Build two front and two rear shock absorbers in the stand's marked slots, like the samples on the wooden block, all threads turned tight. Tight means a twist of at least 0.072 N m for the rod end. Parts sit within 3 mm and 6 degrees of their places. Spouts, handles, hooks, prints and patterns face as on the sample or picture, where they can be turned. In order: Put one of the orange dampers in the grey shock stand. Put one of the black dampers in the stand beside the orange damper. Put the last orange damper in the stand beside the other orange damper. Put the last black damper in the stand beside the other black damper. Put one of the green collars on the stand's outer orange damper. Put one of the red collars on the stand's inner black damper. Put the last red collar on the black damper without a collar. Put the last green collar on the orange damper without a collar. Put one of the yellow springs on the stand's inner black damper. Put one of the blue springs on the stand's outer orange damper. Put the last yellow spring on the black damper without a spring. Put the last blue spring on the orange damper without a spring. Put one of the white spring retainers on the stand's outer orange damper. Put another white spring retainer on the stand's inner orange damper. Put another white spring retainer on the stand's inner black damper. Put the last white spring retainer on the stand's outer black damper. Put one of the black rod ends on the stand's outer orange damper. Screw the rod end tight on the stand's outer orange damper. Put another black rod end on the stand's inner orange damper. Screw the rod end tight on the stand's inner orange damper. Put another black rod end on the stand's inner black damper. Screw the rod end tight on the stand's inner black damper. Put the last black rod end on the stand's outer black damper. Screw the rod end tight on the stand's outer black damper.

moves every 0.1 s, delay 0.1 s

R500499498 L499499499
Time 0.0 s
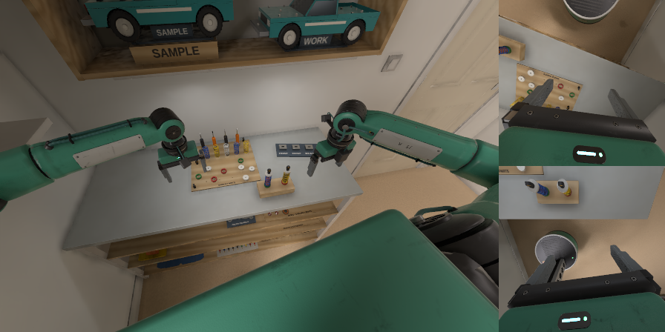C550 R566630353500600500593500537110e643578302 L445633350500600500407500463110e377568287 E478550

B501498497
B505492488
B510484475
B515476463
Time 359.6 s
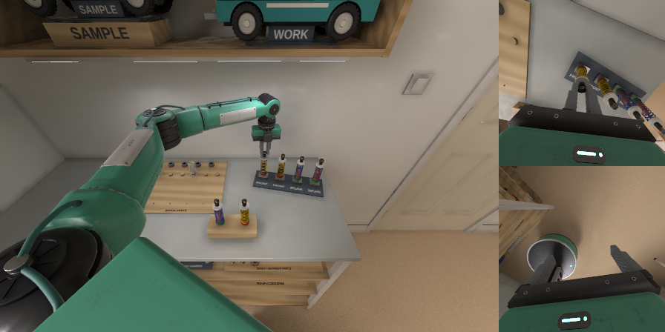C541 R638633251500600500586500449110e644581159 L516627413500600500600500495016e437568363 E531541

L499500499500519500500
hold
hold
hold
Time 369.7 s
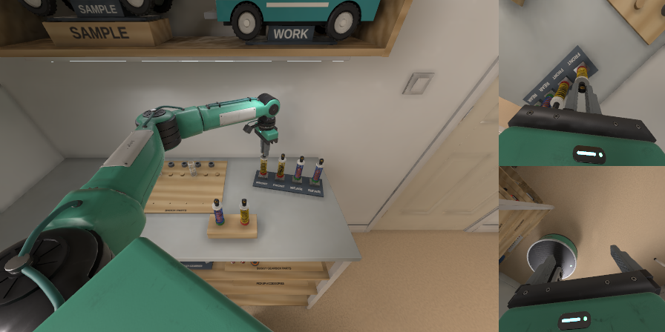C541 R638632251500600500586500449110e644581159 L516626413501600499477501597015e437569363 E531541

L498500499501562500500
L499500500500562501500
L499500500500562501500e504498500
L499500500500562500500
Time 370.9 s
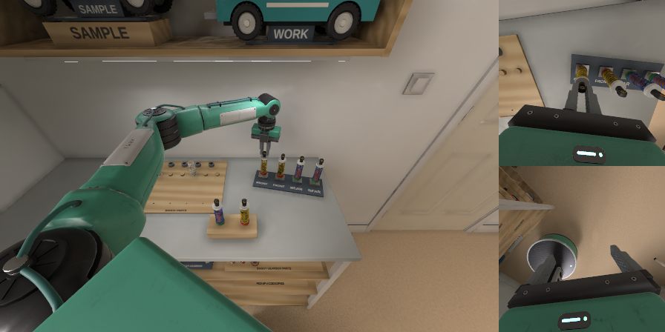C541 R638632251500600500586500449110e644581159 L516626413500600500596500471015e437567364 E531541

hold
L499500499500496500500
L499500499500493500500
L498500499500494500500
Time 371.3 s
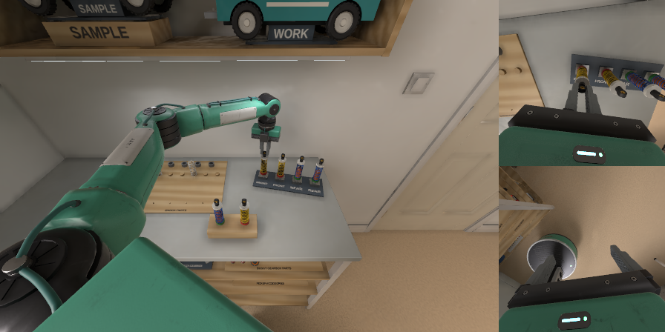C541 R638632251500600500586500449110e644581159 L516626413500600500597500476015e437567363 E531541

L498500499500496500510
hold
hold
hold
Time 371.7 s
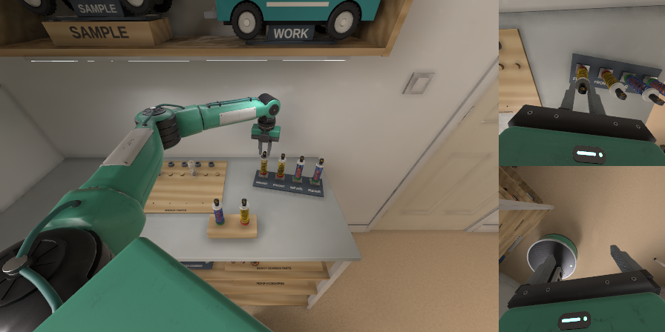C541 R638632251500600500586500449110e644581159 L516626413500600500598500479025e437567363 E531541

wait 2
L499491500
L499482499
L496475493
L492473485500500500535
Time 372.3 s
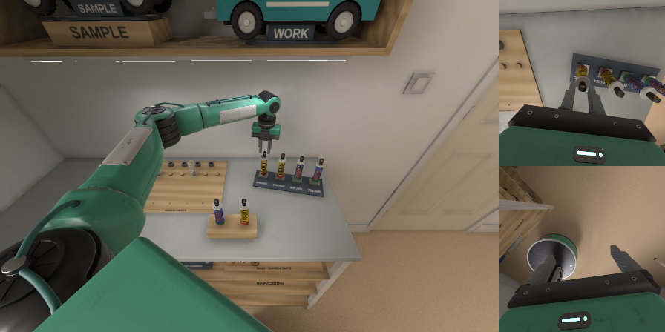C541 R638632251500600500586500449110e644581159 L516622412500600500598500479025e436565363 E531541

L486478471e475490496
L480486459e467493494
L476491451e461497491
L475492449e463499490
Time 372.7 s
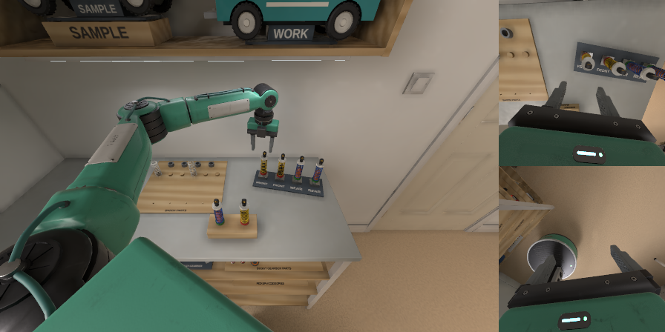C541 R638632251500600500586500449110e644581159 L510614399500600500598501479060e422562361 E531541

L478493455e470499491
L483494463e477499492
L488496474e486499495
L492497483
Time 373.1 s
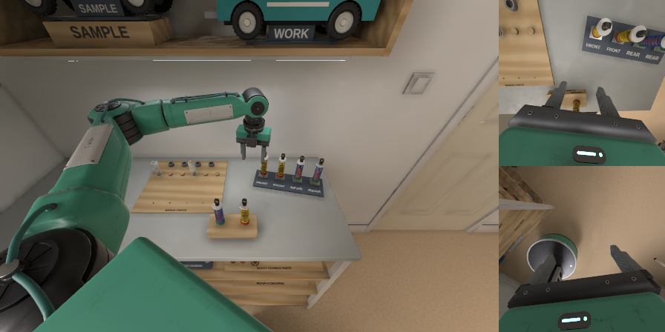C541 R638632252500600499586500449110e645581159 L502612382500600500598500479060e412561357 E531541

L495499491
hold
hold
hold
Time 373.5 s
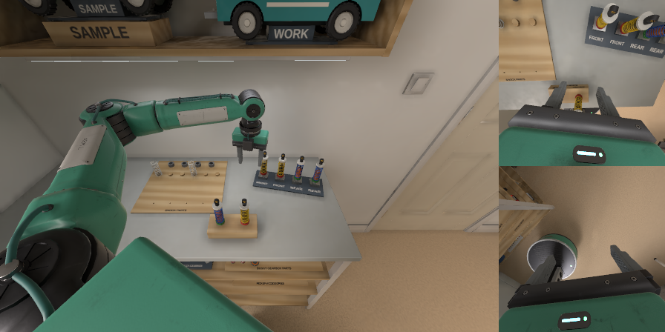C541 R638632252500600500586500449110e645581159 L501611379500600500598500479060e410561357 E531541

hold
hold
hold
hold
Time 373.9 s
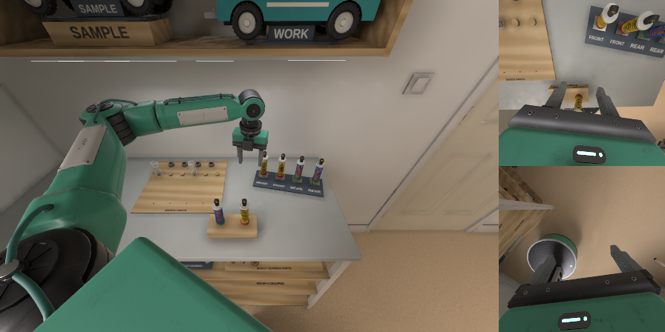C541 R638632252500600500586500449110e645581159 L501611379499600500598500479060e410561357 E531541

hold
hold
hold
hold
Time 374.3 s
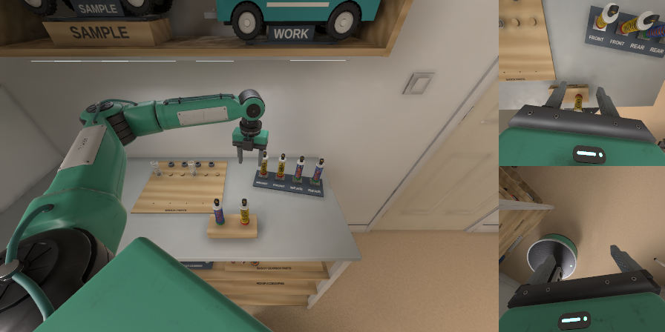C541 R638632252500600500586500449110e645581159 L501611379499600500598500479060e410561357 E531541

done
